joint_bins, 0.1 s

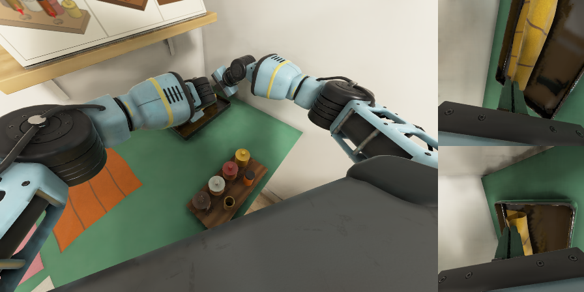R joints 106 28 -80 55 83 -43 80, 779 -196 75, 58 36 -73, -60 -42 -68, 2. L joints 118 -11 -108 53 56 -82 14, 674 -19 79, 58 36 -73, -62 -39 -68, 2. Torso joints 370. Base. Head -19 54. Camera 196 -24 481, 55 -19 -81, -32 -95 0

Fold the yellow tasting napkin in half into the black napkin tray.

129 127 127 127 129 122 128 7 127 128 131 127 131 128 125 7 128 128 128 128 128 128
